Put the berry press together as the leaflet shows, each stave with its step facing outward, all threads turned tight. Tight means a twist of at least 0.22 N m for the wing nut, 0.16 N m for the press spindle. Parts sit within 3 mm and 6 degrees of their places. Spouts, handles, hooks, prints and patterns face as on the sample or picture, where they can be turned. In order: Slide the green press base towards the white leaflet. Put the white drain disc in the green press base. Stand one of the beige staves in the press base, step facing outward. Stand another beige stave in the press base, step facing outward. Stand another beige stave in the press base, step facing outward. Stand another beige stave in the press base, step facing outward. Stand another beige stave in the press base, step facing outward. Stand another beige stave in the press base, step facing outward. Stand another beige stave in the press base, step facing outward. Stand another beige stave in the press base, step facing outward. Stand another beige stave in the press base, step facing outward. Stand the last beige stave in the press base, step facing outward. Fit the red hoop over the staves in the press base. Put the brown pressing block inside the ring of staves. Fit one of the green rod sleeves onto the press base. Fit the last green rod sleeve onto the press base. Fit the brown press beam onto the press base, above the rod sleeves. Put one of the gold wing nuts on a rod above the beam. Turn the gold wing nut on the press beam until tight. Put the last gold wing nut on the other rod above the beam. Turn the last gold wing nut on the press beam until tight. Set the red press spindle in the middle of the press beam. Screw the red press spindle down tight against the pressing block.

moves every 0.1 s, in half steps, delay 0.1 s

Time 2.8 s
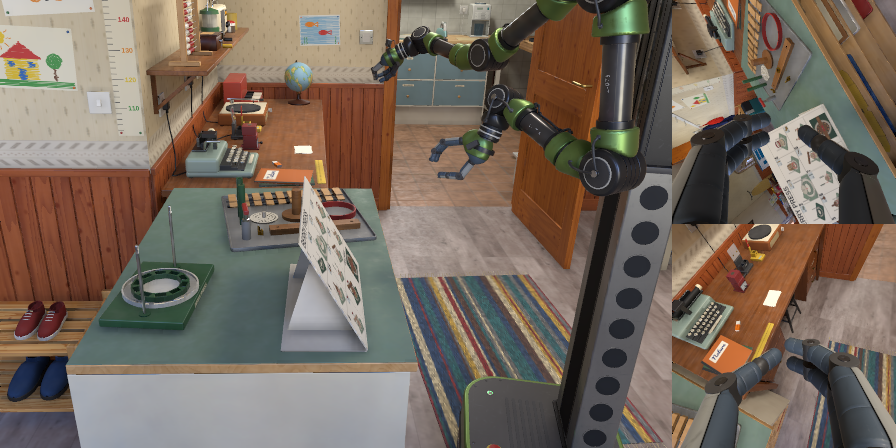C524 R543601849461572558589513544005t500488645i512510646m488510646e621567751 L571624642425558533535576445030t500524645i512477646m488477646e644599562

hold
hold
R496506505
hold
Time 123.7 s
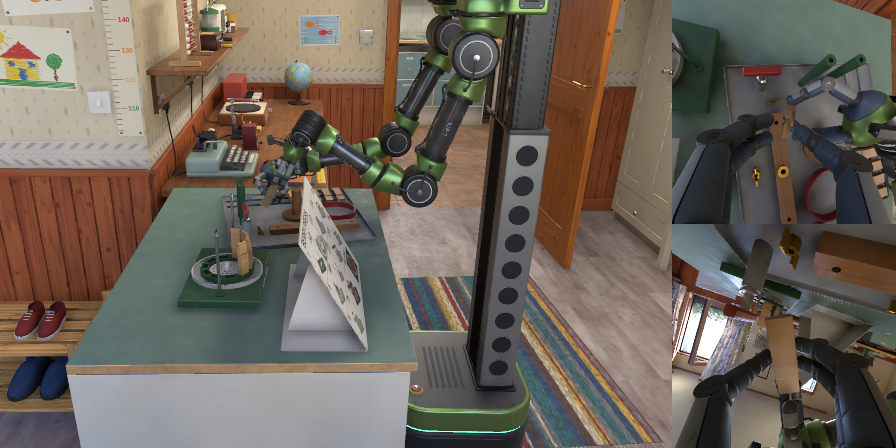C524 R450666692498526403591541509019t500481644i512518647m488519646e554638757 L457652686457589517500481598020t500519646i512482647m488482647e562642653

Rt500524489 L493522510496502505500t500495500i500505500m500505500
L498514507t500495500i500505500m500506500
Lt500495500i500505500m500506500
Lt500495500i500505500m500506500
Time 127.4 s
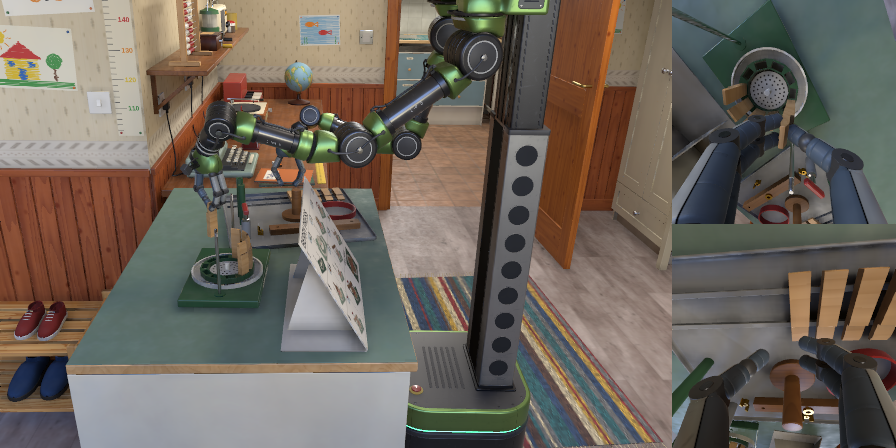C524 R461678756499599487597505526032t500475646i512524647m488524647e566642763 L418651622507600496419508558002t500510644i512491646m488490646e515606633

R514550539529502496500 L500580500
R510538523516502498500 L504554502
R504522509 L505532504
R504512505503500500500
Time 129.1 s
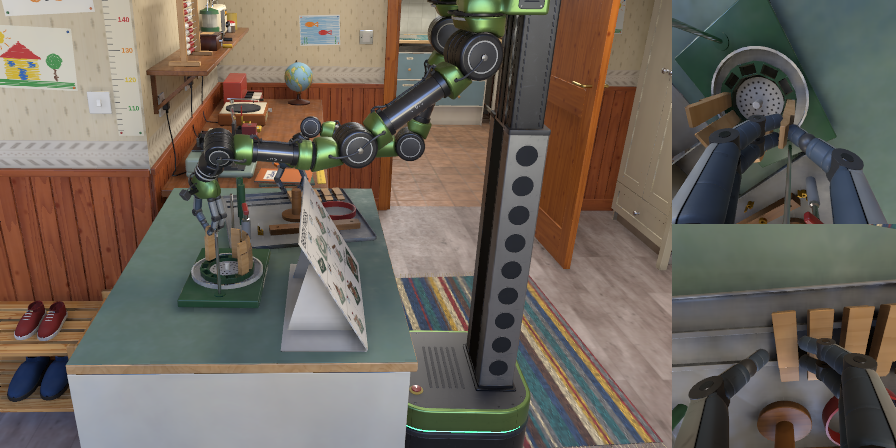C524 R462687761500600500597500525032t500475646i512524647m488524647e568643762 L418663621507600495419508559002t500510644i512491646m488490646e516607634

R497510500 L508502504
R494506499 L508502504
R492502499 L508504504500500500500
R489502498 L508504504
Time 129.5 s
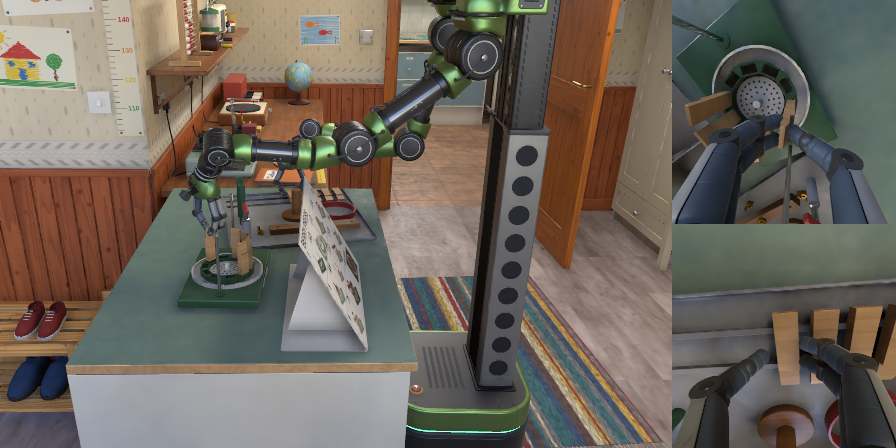C524 R461689761500600500597500525032t500475646i512524647m488524647e567643762 L418664621508600494419510558002t500510644i512491646m488490646e515607634

R489502498 L508506504
R489502498 L506506505t500476487i500521488
L508506504
R498502501 L507506502
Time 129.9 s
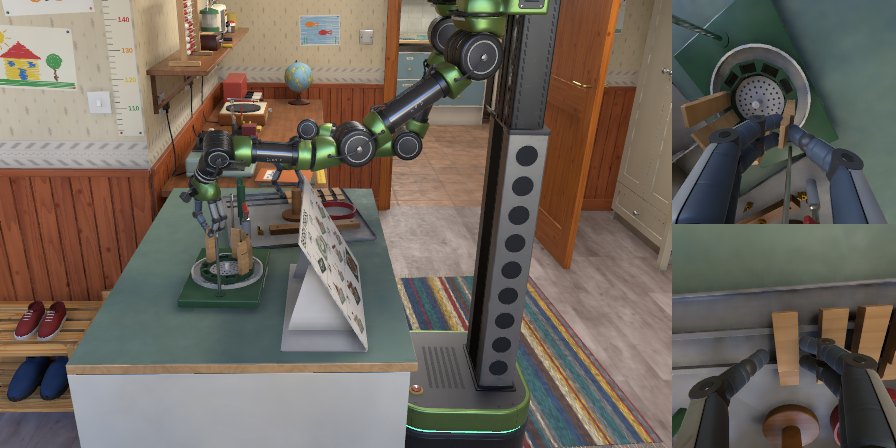C524 R459689760500600500597500525032t500475646i512524647m488524647e565642762 L418665621508600495419510558002t500510644i512491646m488490646e515607634

R504504502 L507506502
R505506504 L507506502
R505510504 L508504504500500500500
R504512502 L508504504
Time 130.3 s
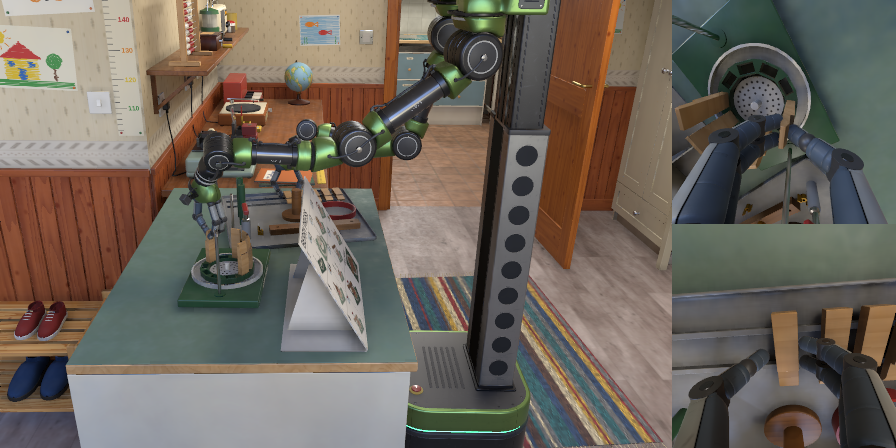C524 R459689760500600500597500525032t500475646i512524647m488524647e565642762 L418667621508599495419510558002t500510644i512491646m488491646e515606634

R504512502 L508504504
R504510502
L508500504
hold
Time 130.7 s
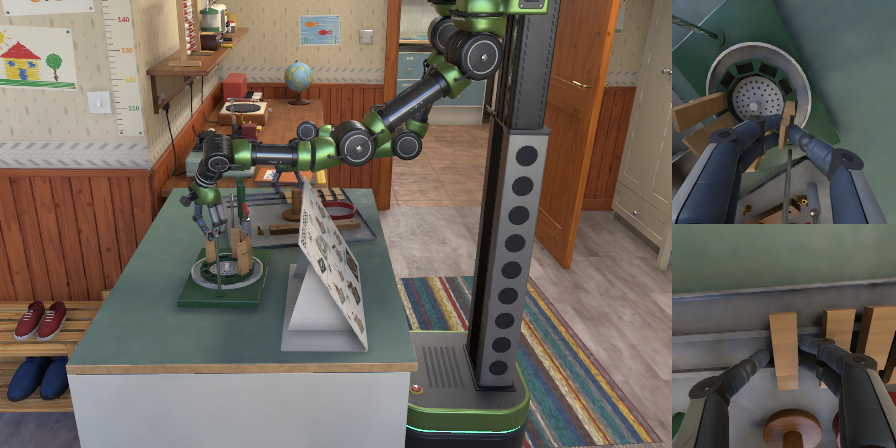C524 R459691760500600500597500525032t500475646i512524647m488524647e565642762 L418668621509599495419510558002t500510644i512491646m488491646e515606634

R501502502
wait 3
Rt500505500i500494500m500494500 Lt500487494i500511495m500511495
R502500503 Lt500501500i500501500m500501500
Rt500505500i500494500m500494500 Lt500502500i500499500m500499500
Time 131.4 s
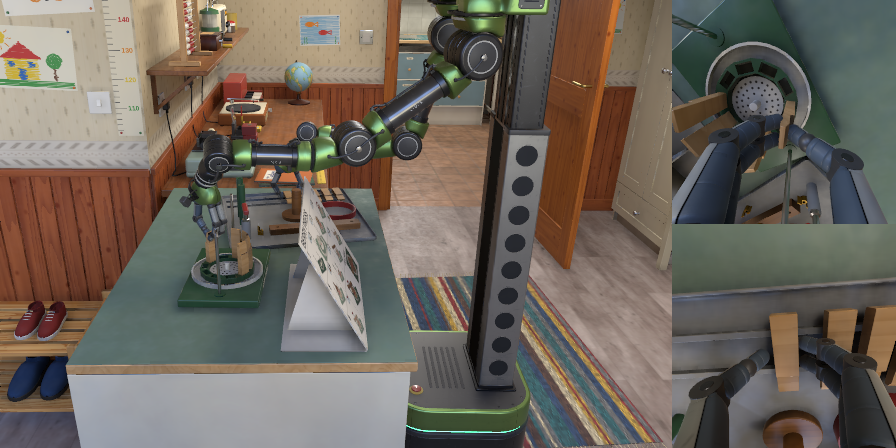C524 R459691760500600500597500525027t500477646i512522647m488521647e565642762 L418668621509599495419510558003t500511644i512490646m488490646e515606634

Ri500494500m500494500 Lt500502500i500498500m500497500
R504494502t500506498i500495498m500495498 L508490504t500503500i500496500m500496500
R503486500498498501500t500517493i500487495m500488495 L508480504t500508500i500491500m500491500
R502468496494498502500t500527487i500480491m500481491 L508456504500504503500t500510500i500489500m500490500
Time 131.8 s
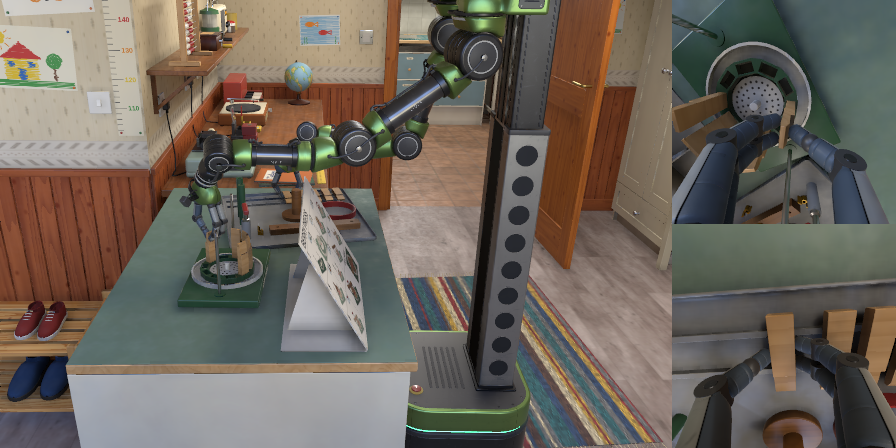C524 R459691760500600500597500525023t500479646i512519648m488518647e565642762 L418668622509599495419510558009t500514645i512488646m488487646e515606634

R502450489487498502500t500528486i500478491m500479491 L510434507501508504500
R498436471474498502500i500478490m500478491 L515408516501518512500
R497430452462496503500 L523392528502526516500t500502500m500498500
R493432430451494504500i500477490 L538390547503534520500t500501501
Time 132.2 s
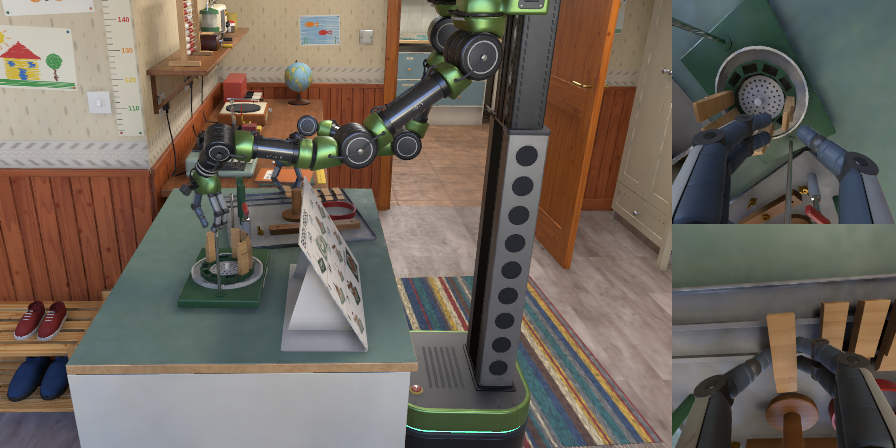C524 R459683757499600491596503526019t500481644i512518647m488518646e564642763 L419657623504600494422507562028t500524645i512478646m488478646e518610634

R490438417446494505500 L552398566501538522500
R489446408442494506500 L565418586502540523500
R490454403442494506500 L576438601502542523500
R489460398440494507500 L581462612502542523500
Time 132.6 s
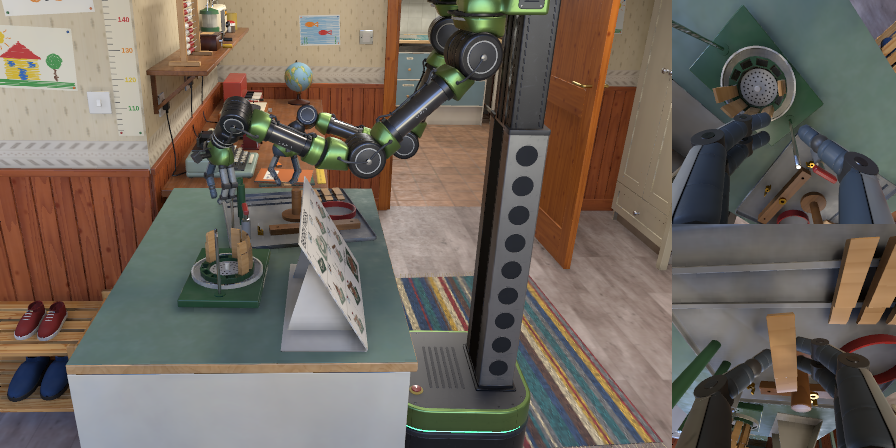C524 R457673745497594466595513527019t500481644i512518647m488518646e562641763 L424642631492600495434498575030t500524646i512477646m488477646e523617637

R488462397442494506500 L588480617502542523500
R486466395442494506500 L587496620504542522500
R488470394442494506500 L587506620504542522500
R487478392442496506500 L586518621504542522500
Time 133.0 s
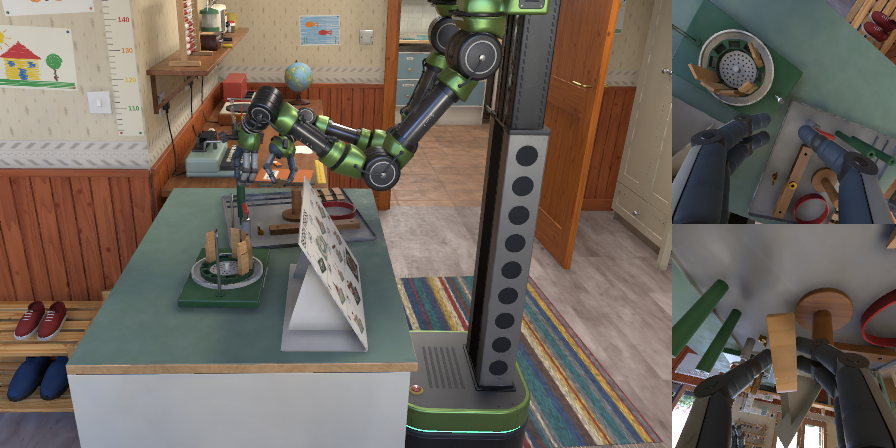C524 R454666724496576435594525524019t500481644i512518647m488518646e561641762 L439637652476597501457489590030t500524646i512477646m488477646e537630645

R488482394442496506500 L586526621504542525500
R488490394442496506500 L583534618504542525500
R489496398445496506500 L578540614504540522500
R490508410449496506500 L563546600504536519500
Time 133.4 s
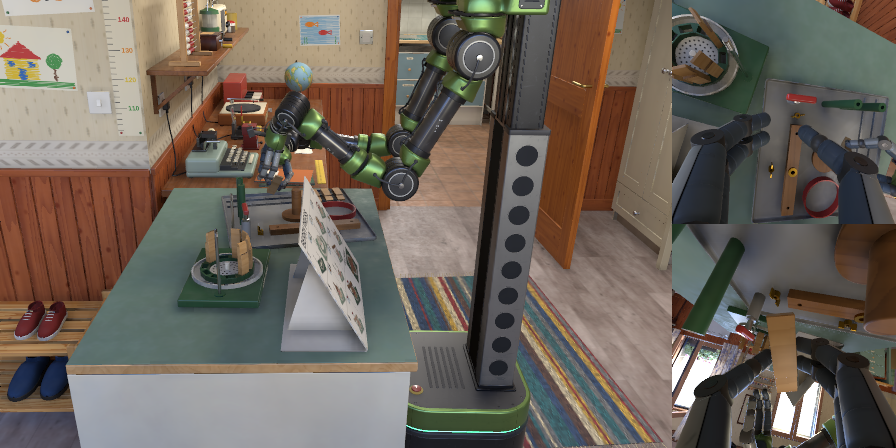C524 R452662706497551414592535517019t500481644i512518647m488518646e559640760 L452641671464593509482483597030t500524646i512477646m488477646e552639651

R492518426456496505500 L544550582502528516500
R496522451468498504500t500525488m500478490 L524544555503518510500
R498518471480500503500 L510534533
R500510487488500501500 L502520516501504502500
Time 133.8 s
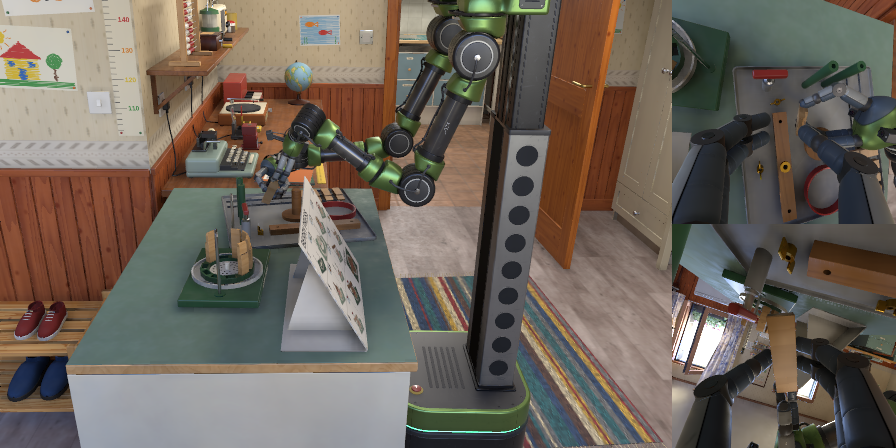C524 R450664694498531405591540511019t500481644i512518647m488518646e555639758 L458647683459590516497481598030t500524646i512477646m488477646e560641653

R504506495
hold
hold
hold
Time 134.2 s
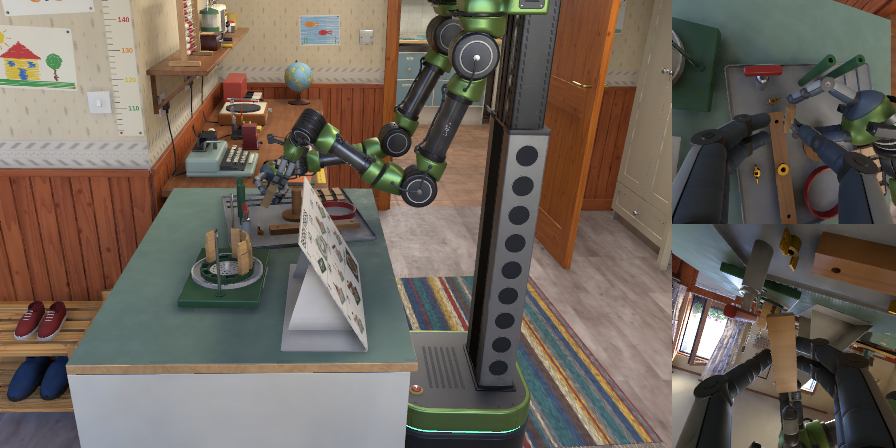C524 R450666692498526403591541509019t500481644i512518647m488518646e554638757 L458650685458589517499481598030t500524646i512477646m488477646e561642653

L501506504t500495500i500503500m500504500
L498512507498502501500i500504500m500505500
L491524512497504500500t500494500
L488532514497504500500t500495500i500504501m500505500
L487530512497504500500t500495500i500504501m500505500
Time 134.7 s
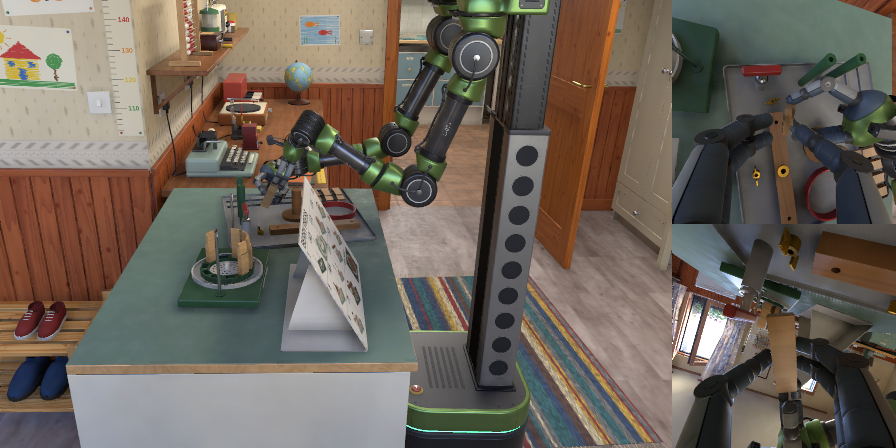C524 R450666692498526403591541509019t500481644i512518647m488518646e554638757 L457652686459589517500481598020t500519646i512481646m488482646e560642653

L490524510497502500500t500495500i500504500m500505500
L495514506497502500500t500495500i500506500m500505500
Lt500495500i500506500m500505500
Lt500494500i500505500m500505500
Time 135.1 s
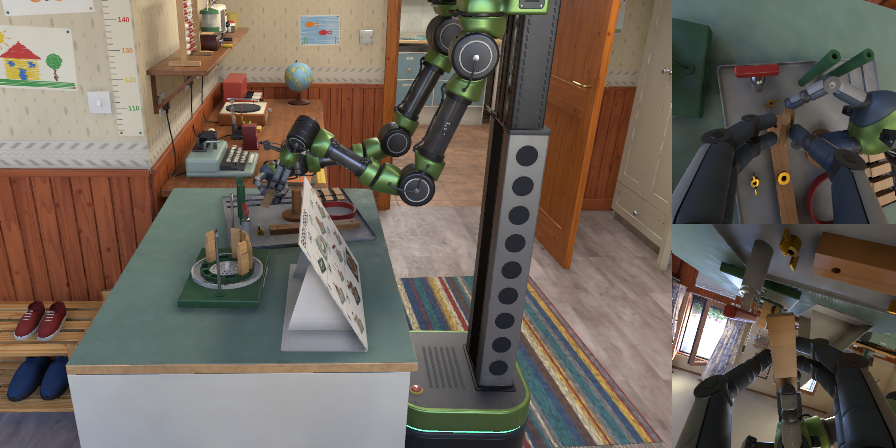C524 R450666692498526403591541509019t500481644i512518647m488518646e554638757 L455656687459590517502482598011t500514646i512485647m488487647e560641654

Lt500500499i500506500m500502500
Lt500498499i500501499
Lt500488494i500508496m500509496
Lt500477488i500515492m500517492
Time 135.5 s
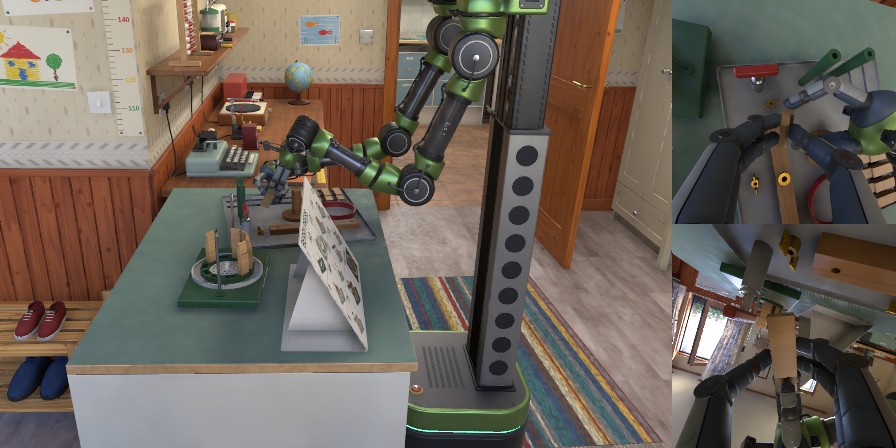C524 R450666692498526404591541509019t500481644i512518647m488518646e554638757 L455656687459590516502483599006t500513646i512489647m488489647e559641654

Lt500471483i500521489m500522488
Lt500473484m500522489
Lt500474485i500521490
Rt500513495i500488496m500488496
R502498503t500501500i500499500m500499500 L504498502
Rt500499500i500501500m500501500
Rt500498500i500503500m500503500
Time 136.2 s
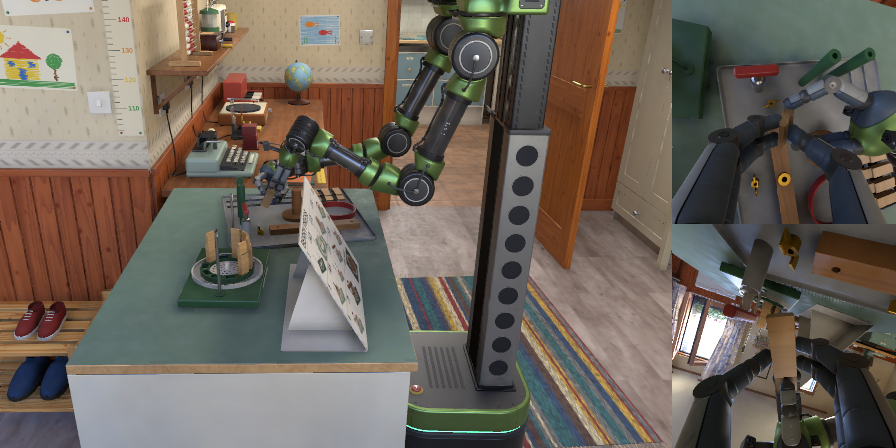C524 R450666692498526404591541509022t500480645i512519647m488519647e554638757 L455656687459590516502483599002t500510644i512490646m488490646e559641654

R504498505t500497500i500503500m500503500 L503498498
R504498509 L504496492500498500500
R506496521t500499500 L499484476500492497500
R505492536504498502500t500499500i500502499m500502499 L492466459501482494500
